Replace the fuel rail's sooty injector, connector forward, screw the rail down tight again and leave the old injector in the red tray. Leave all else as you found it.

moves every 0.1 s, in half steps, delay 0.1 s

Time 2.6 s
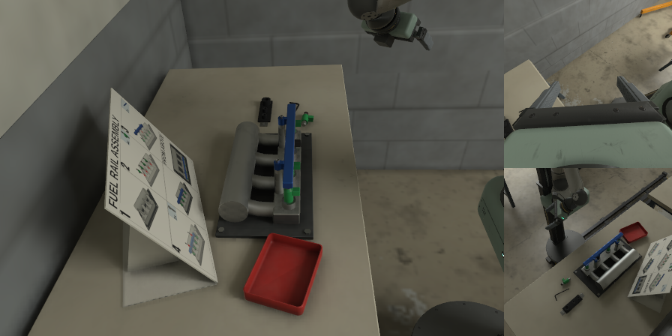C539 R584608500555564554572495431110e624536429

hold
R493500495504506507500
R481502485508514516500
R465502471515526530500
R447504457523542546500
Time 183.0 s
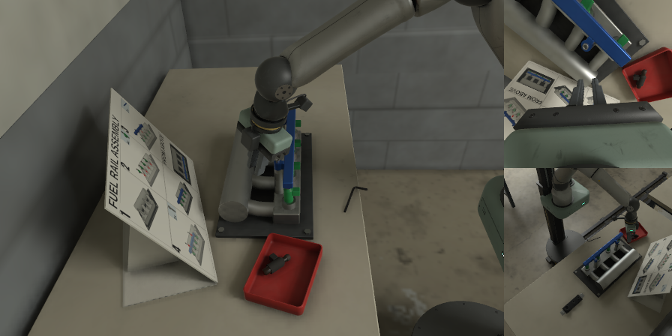C539 R490643431477596514557525422015e586553436

R499500503498504501500
hold
hold
R496500506496510500500
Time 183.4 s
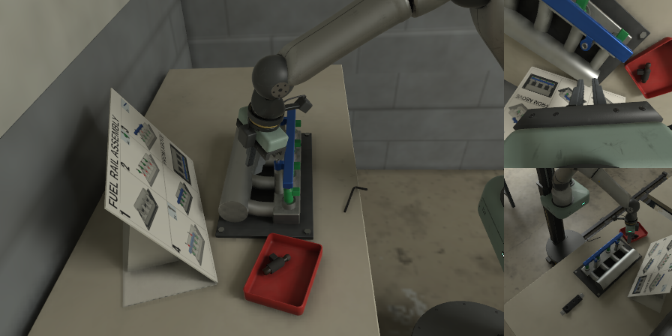C539 R489643432477597513551523417015e586554436

R493500513492522502500
R491500522487538502500
R492500529481552503500
R492500533477560503500
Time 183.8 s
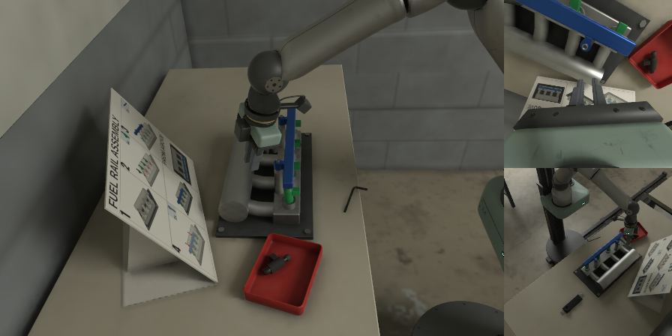C539 R488643435479597510531517407015e585555437

R495500534478562505500
R499500534478562505500
R504500534477562503500
R508500534477562503500
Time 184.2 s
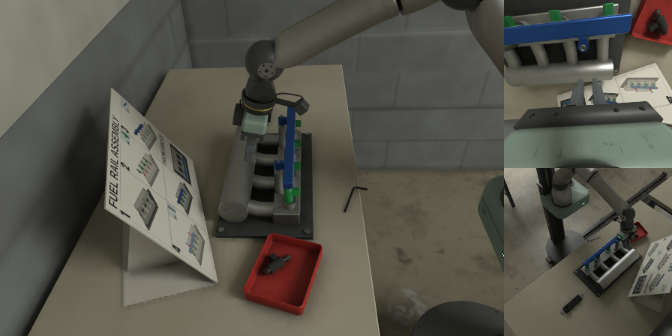C539 R487643443479598503484500401015e585556440

R511500530479558504500
R512500523484546504500
R508500516489530501500
R504500507494516501500
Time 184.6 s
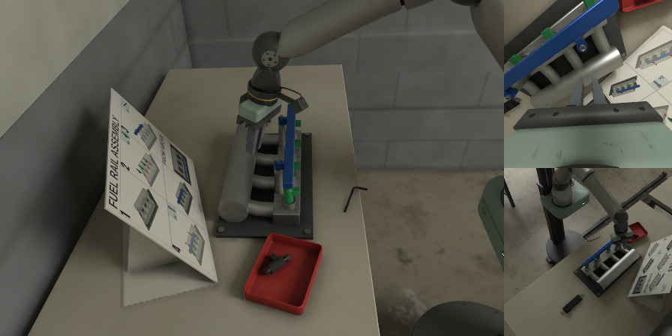C539 R489643449477597498447485416015e587554441

R501500502
hold
hold
R504500504497508499500
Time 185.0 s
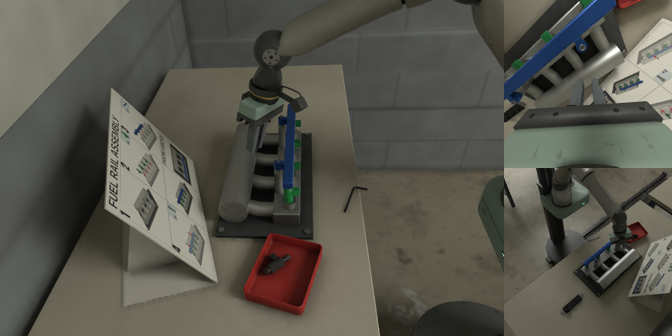C539 R490643450477597497443484419015e587554442

R509500509494520501500
R514500515487536502500
R521498519483548502500e521488507
R525498519479556504500
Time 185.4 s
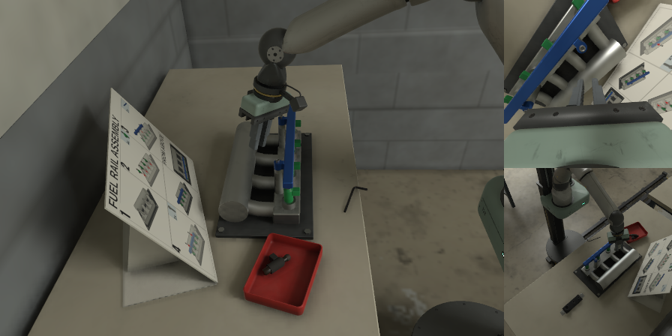C539 R492643452475597495428478434015e589553442

R528500515479558504500
R529500512479558504500
R531500509479558504500
R532498506479556504500
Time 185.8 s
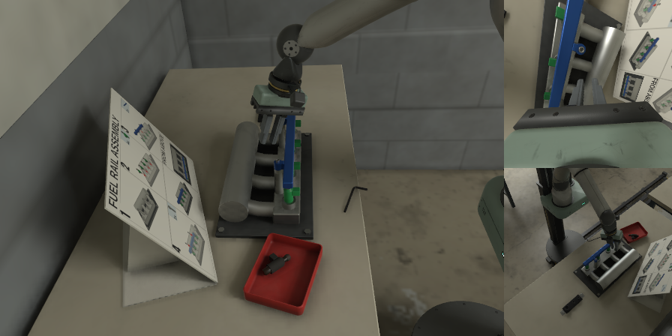C539 R498643455469595492408468476015e595549441

R530500503481552503500
R522500500485540501500
R515500499489526501500
R506500499496514500500
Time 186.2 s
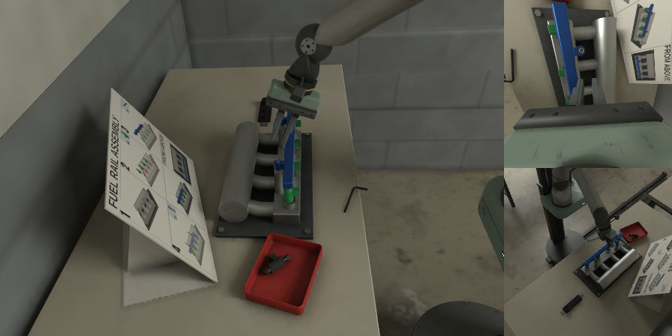C539 R504643456465593491407466515015e601545438

hold
R500500500500500500500
hold
R502500499500502500500
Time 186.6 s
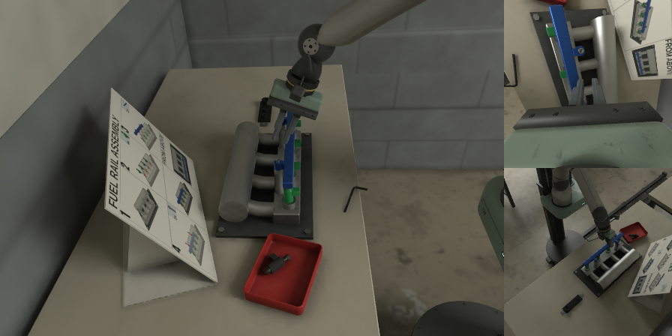C539 R505643456464593492408466517015e602545438

R505500497496510502500
R512500496492522502500
R521500494486540503500
R527500486479554504500
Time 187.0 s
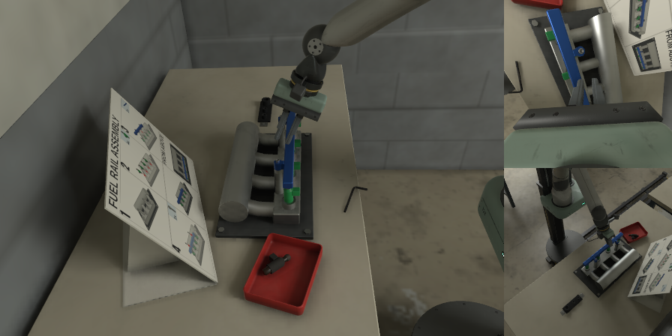C539 R507643455462592492411466530015e603544437

R529500483478560505500
R528500479479562502500
R526498476479562502500
R520498474478562505500
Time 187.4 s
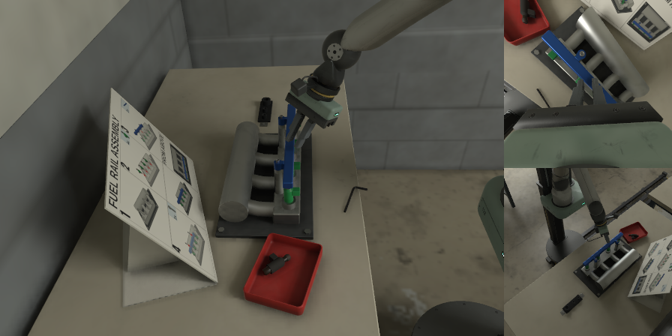C539 R513643451457590496436473572015e609540431

R517500471478560505500
R512500471479558504500
R509500478485546501500
R505500484489530501500
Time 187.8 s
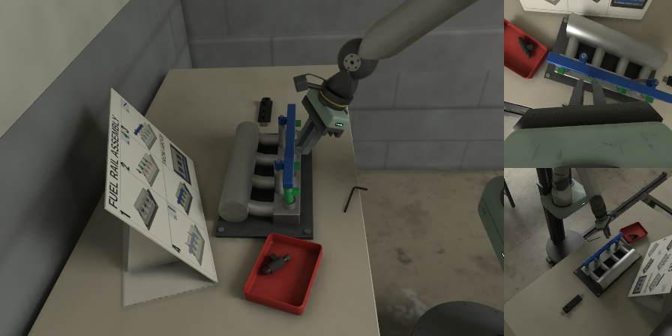C539 R516643445454589501475486596015e614538425

R503500492494514501500
hold
R500500500500500500500
hold
R500500500502498499500
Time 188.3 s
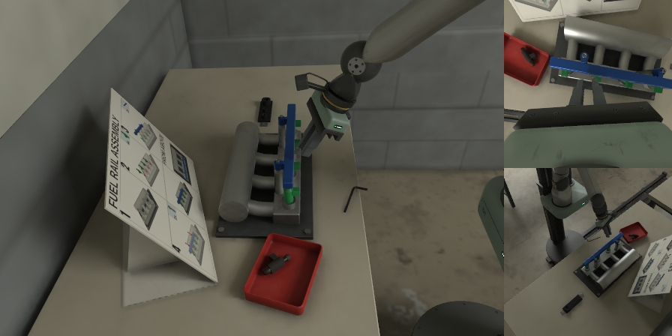C539 R517643444453588503485489598015e615537423

R502496499507486496500
R505494497513470495500
R513492498523448493500
R521492498533428490500
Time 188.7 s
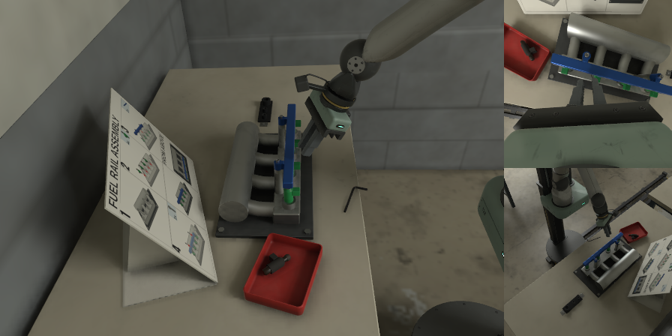C539 R517642443455589502473484595015e615537423

R527500495537416488500
R531512495538410487500
R531520495538406486500
R530524496536404486505
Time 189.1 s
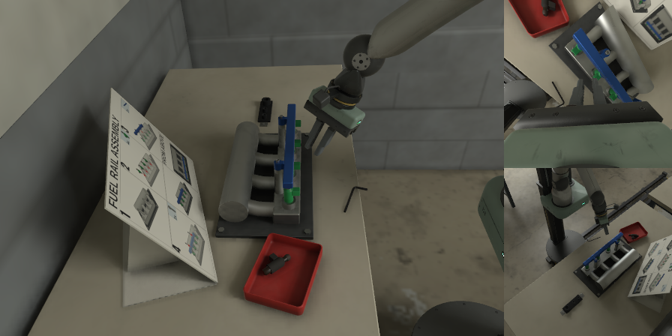C539 R523642442462592501423467555015e618536424

R528526497532404488500
R528528497529402487500
R527528495529402486500
R525530496527402486500e491504518
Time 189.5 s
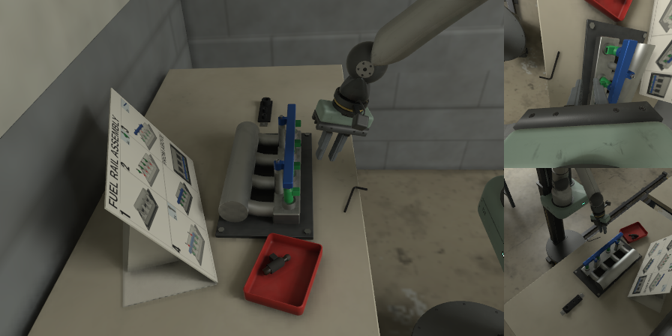C539 R530648442470595500407471479020e617537426

R525530496523402488500e491504522
R523530497521402489500
R522530495520400490500
R523530497519400488500
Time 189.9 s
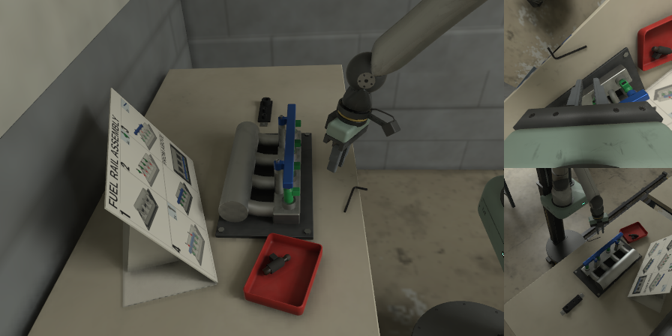C539 R535654441480598499447488416020e615538430

R521532498516400487500
R519532497512400489500
R517532498511398490500
R517532498510400488500
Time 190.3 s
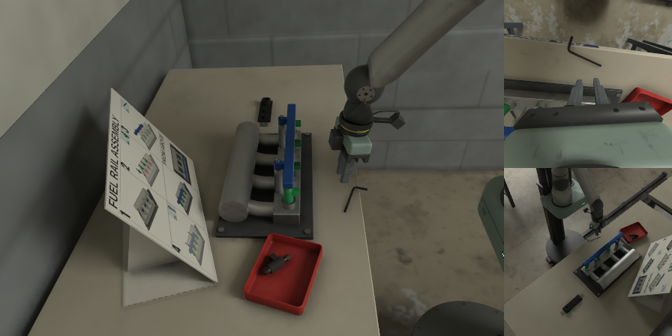C539 R540662440489599499521501402020e611540434

R514534497507404487500
R511530499504412491500
R506522499504434494500
R504514500502458495500
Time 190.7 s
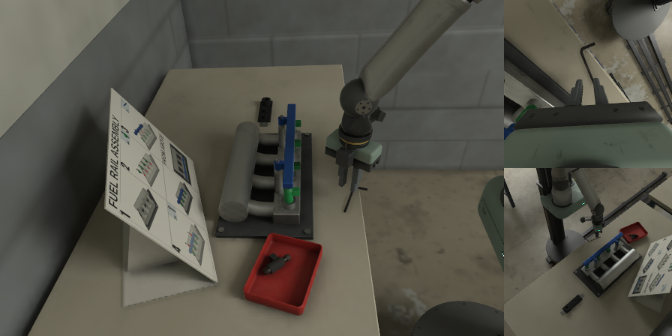C539 R543669440497600499581502442020e606543441

R502506499501480497500
R500502500500494500500
hold
hold
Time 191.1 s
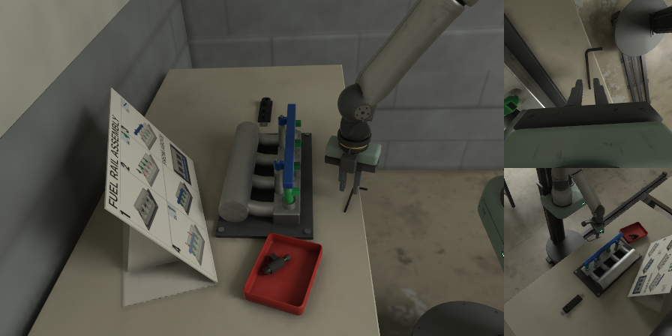C539 R544671440500600500591500459020e604545443

R500510500
R499520498
R498530496
R497534495
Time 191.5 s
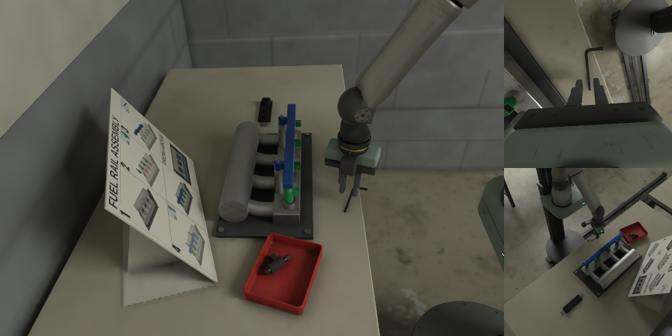C539 R543673440500600500591500459020e603545443

R498528496e479514513
R500518500
R501508502
hold
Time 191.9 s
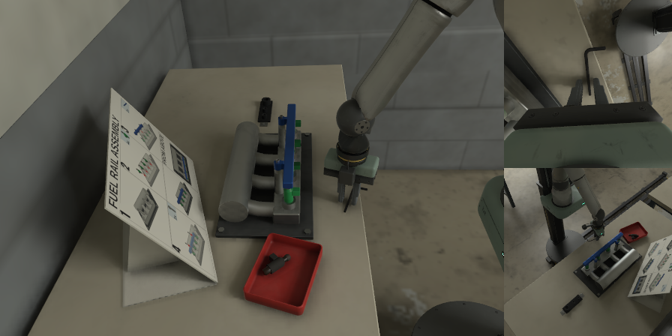C539 R543679439500600500591500459020e598548446

hold
hold
R500506500
R500510500
R500510500
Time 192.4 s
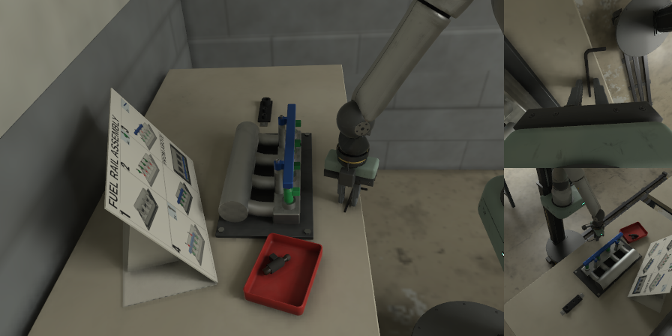C539 R543680439500600500591500459020e597549446

R500506500
R500500500
hold
R500500500500500500500
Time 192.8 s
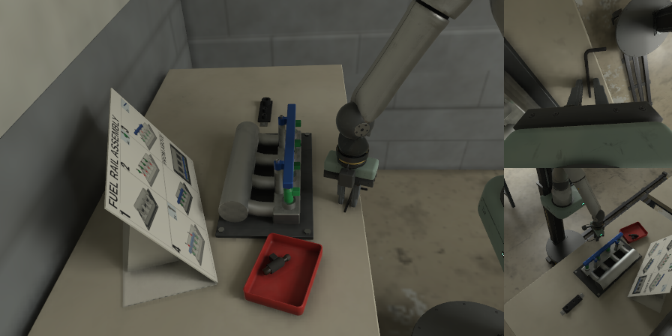C539 R543680439500600500591500459020e597549446

hold
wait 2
R500500500500500500480
hold
hold
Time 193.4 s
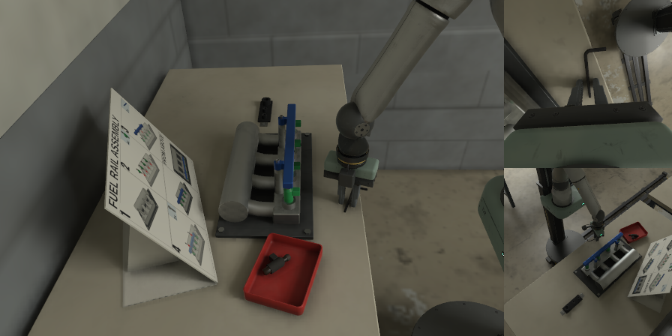C539 R543680439500600500591500459005e597549446

hold
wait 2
R500490500500498500500
R500474500498496501500
R496450502493482504500
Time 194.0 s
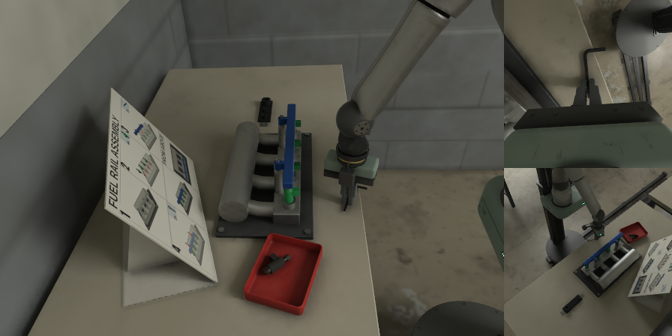C539 R543679439500600500592500460004e598549446

R491428505485464505500
R483414511477446512500
R476408514471432519500
R465406524470422524500
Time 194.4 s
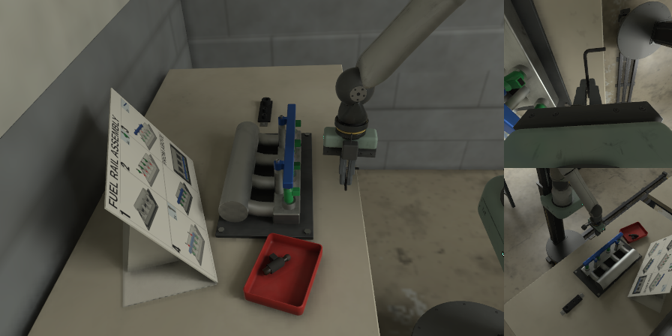C539 R540662441495599486600504491004e610545450

R456406533469418531500
R447410545468416539500
R441420552470418547500
R439446556472422552500
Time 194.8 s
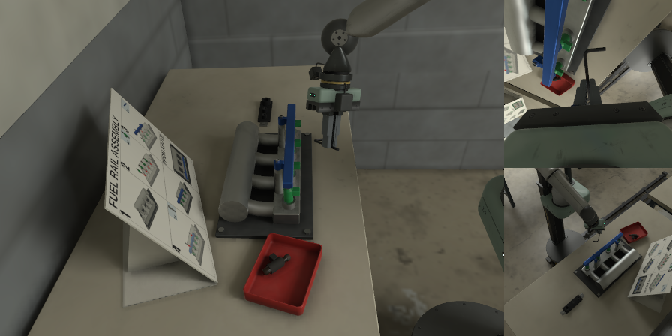C539 R530641449488590459582532547004e620551469

R439474556474428556500e489626624
R449512546479440551500e484646615
R464542531483454542500e486654597
R480548514489472528500e493626566
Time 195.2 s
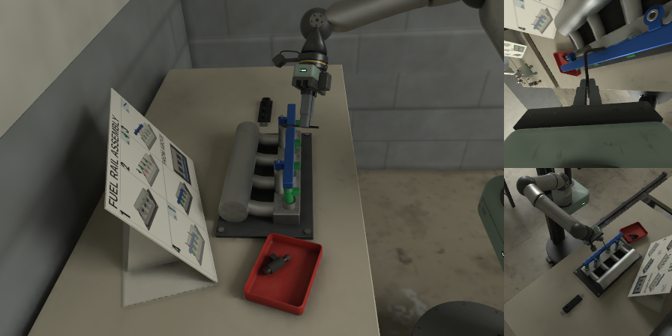C539 R518640460482574435527568569004e618585500

R494542505496488513500e499582538
R500528500498496505500e501546520
R500514500e501528511
R500506500e498516505
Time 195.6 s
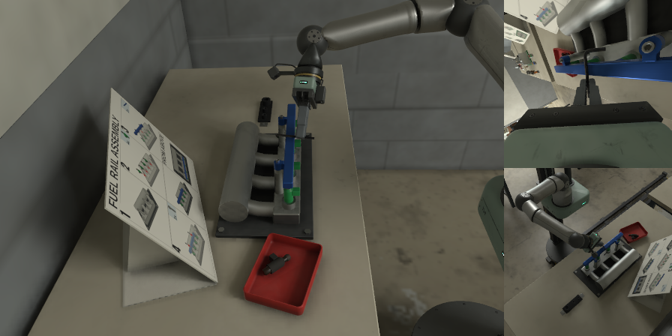C539 R517646461481571432519571568004e618596505

hold
hold
R500500500500500500510
hold
hold
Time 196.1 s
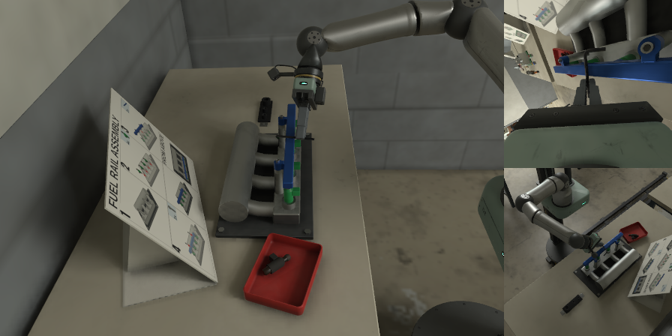C539 R517647461481571432519571568006e618598506

hold
hold
hold
hold
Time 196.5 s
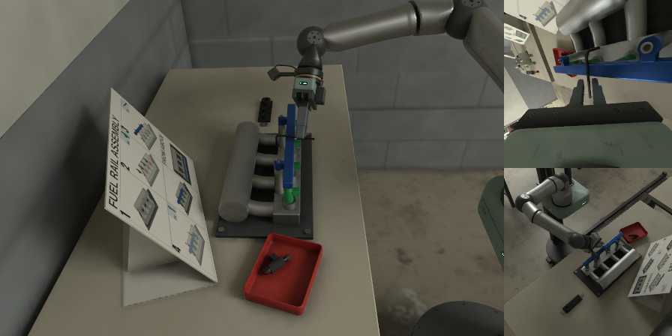C539 R517647461481571432519571568014e618598506

R499492503504500498500
R496486506510500497500e493490495
R490484507523500493500e482478487
R486484507538500490503e469448469
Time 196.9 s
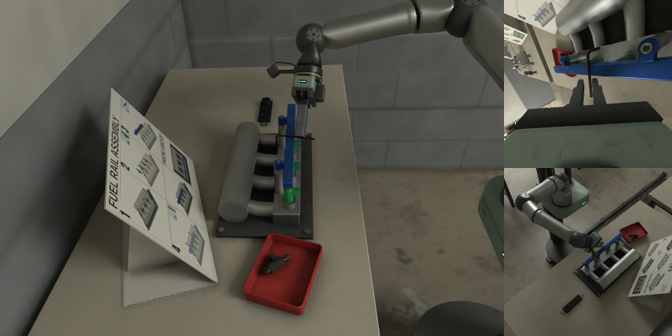C539 R517645461482573434519568571014e617597505

R479488504546500488500
R478492505551500485500
R470496506553500485500
R468500507553500485500
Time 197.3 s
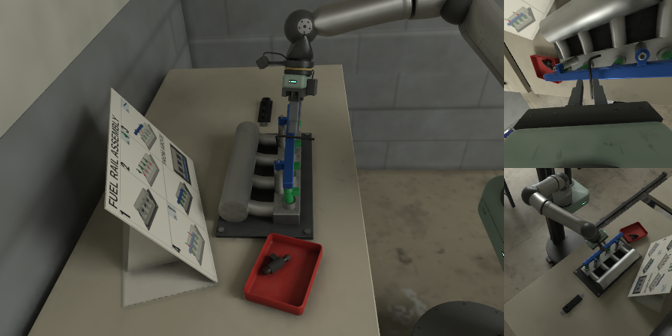C539 R513642463490592462524540588017e608583495

R467508510547500487500
R470514511538500490500
R479524508522500495500
R491530505510500497500
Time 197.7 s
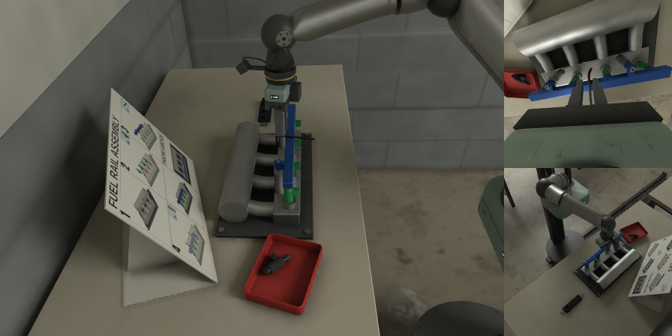C539 R505644465499600495527505596017e595575481

R499526503
R499518498500500500482
R500510500
R500504500
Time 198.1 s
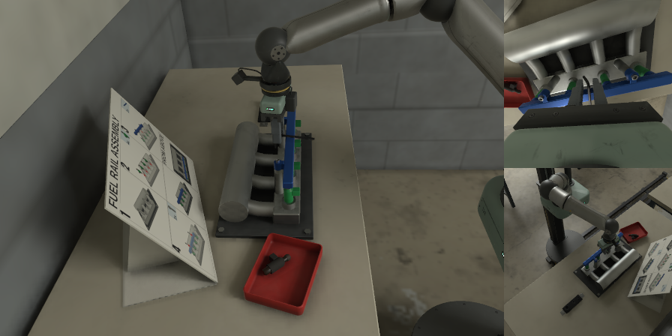C539 R504649465500600500527500596013e592576481

R500502500
hold
hold
R500492500
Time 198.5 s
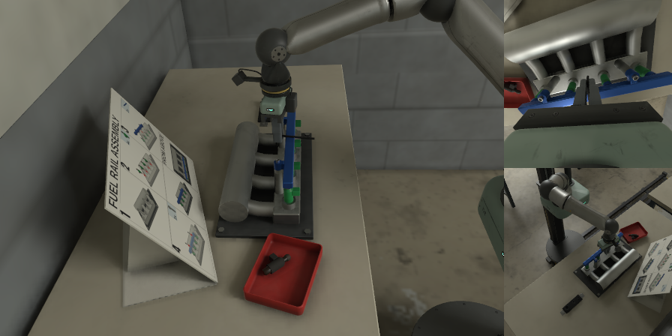C539 R504649465500600500527500596004e592576481

R500480500
R500460496
R500446487500502500500
R500442464502506499500e501476479
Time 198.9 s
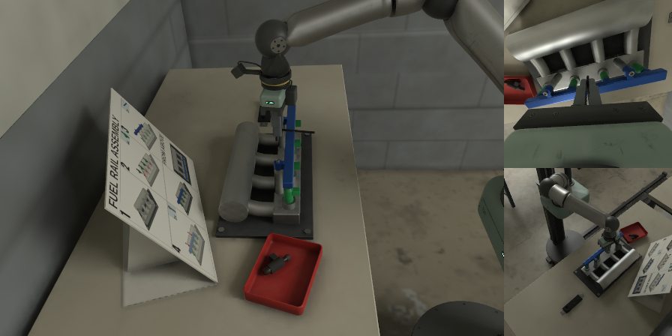C539 R504641464500600499527500596004e593573478

R499446440500510500500e495476473
R498468420500512500500e490476467
R498492411500514500500e483482466
R498514425500512500500e483492475
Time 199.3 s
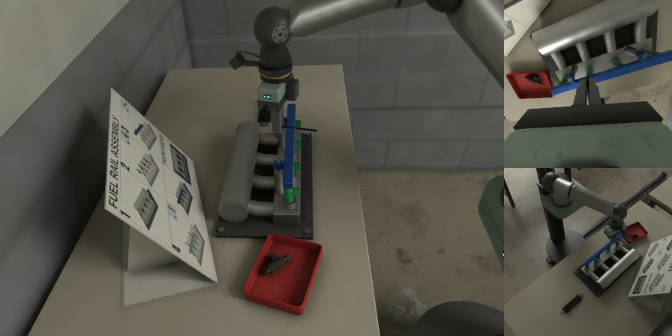C539 R504634450500600500535500594004e592569474

R498528447500508500500
R498524474
R500516491
R502508499
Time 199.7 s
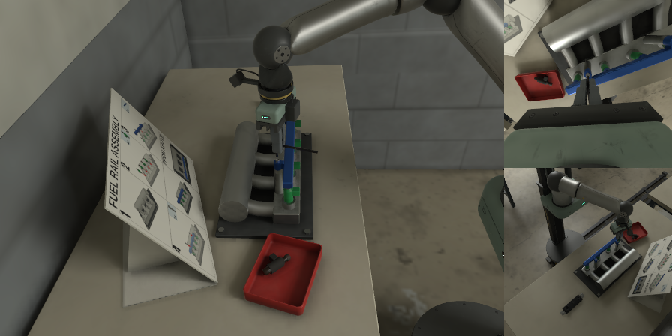C539 R504639440500600500539500592004e589568469

hold
hold
hold
R500502500500502500500
R500506500
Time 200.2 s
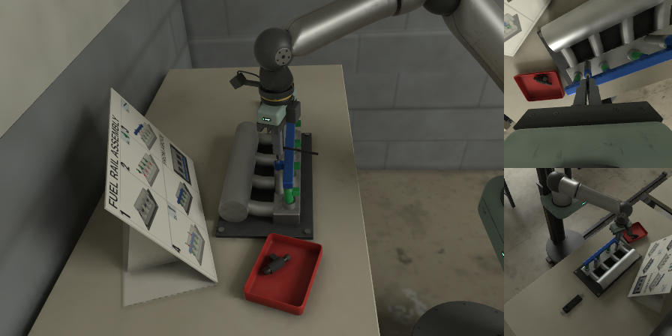C539 R504639440500600500539500592004e588569470

R500510500
R500512500
hold
R500500500
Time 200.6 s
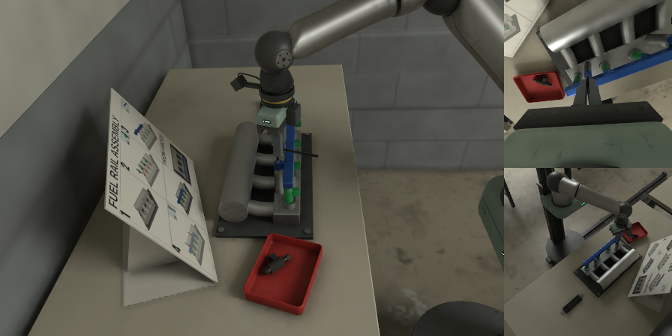C539 R504641440500600500540500592004e588569470

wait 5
R500502500
R500504500500502500500
R500504500500516500500
R500506500500530500500
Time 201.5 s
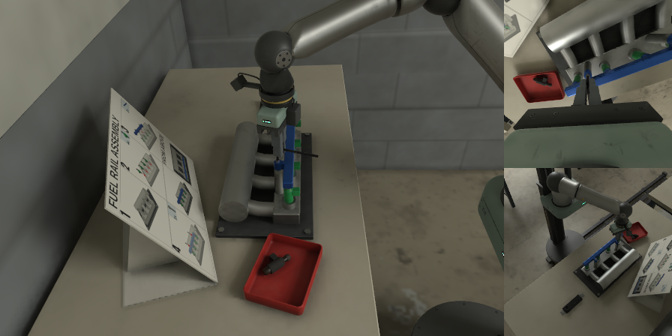C539 R504641440500600500541500591004e588569470

R499506498500536500500
R499506498500538500500
R498504501499538498500
R500500500499538498500
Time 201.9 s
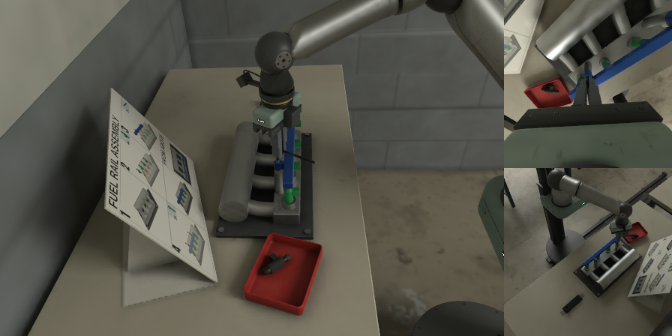C539 R504641440500600500562500578004e589567467

R500500500500538500500
R500500500501538502500
R498500501500538500500
R497500499502540499500
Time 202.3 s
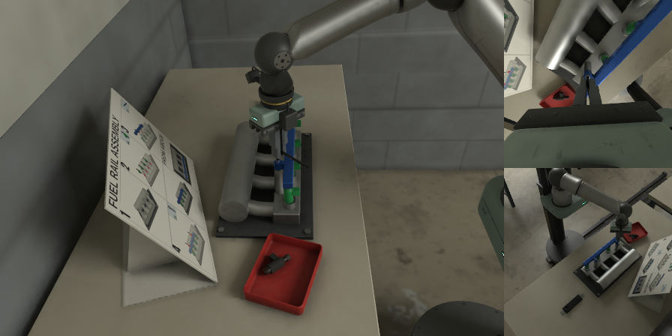C539 R504641440499600499583501555005e589564465

R497500499502542499500e497496490
R497500499502542499500
R497502499500540500500
R496502497500540500500
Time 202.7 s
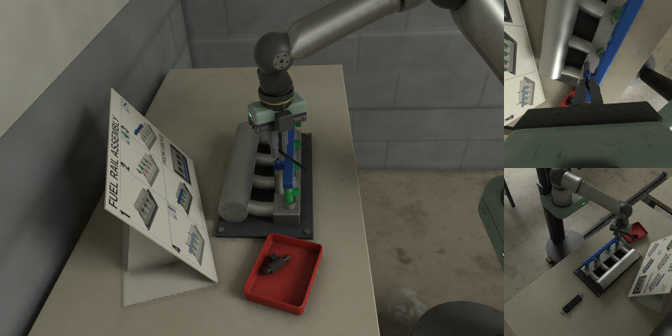C539 R504641440500600500595500532008e589563463

R496502497502540499500
R496502496502538499500
R496502496500524500500
R495502494
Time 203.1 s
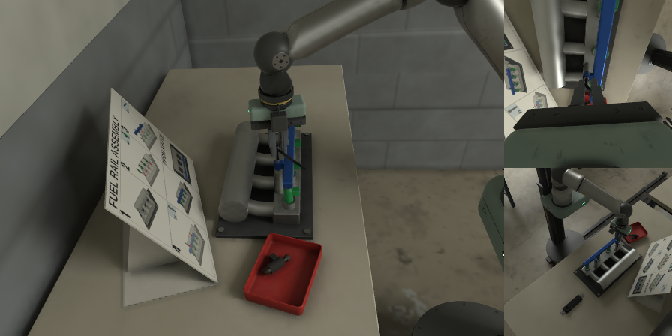C539 R504641441500600500600500505012e589561460

hold
hold
R499500498500500500500
hold
hold
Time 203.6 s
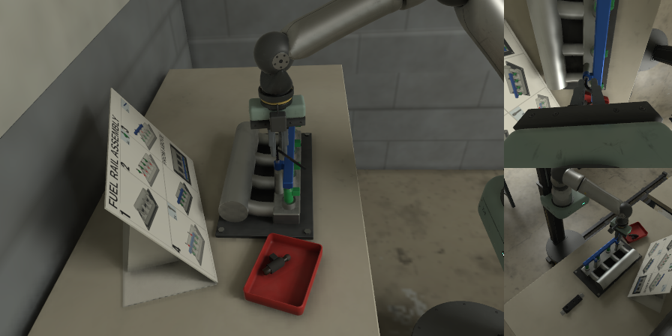C539 R504641441500600500600500502012e589561460

hold
R500500500500500500500
hold
hold
